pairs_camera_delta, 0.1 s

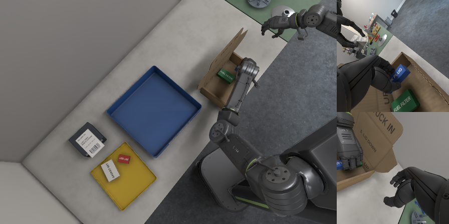R 469 -362 1092, -9 24 97, -94 -35 0, 36, tips 12 15 104, 17 63 105, 3 64 105, -10 63 102, -23 65 91. L 373 -201 1151, -14 17 98, -64 74 -22, 21, tips 13 -22 105, 18 -56 105, 4 -55 105, -11 -54 102, -23 -51 92. Base. Camera 1986, 1 -26 -96

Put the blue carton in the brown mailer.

R: position x=-1 y=+0 z=+0 grip=-1 thumb thumb_x=+0 thumb_y=+0 thumb_z=+0 index index_x=+0 index_y=+0 index_z=+0 little little_x=+0 little_y=+0 little_z=+0 | L: position x=+0 y=+10 z=+44 rotation rx=+0.4 ry=+0.1 rz=+0.5 grip=-15 thumb thumb_x=+0 thumb_y=-5 thumb_z=-1 index index_x=+0 index_y=+2 index_z=-1 middle middle_x=+0 middle_y=+1 middle_z=+0 ring ring_x=+0 ring_y=+1 ring_z=-1 little little_x=+0 little_y=+0 little_z=+0 | base forward=+0 left=+0 turn_left=+0.0
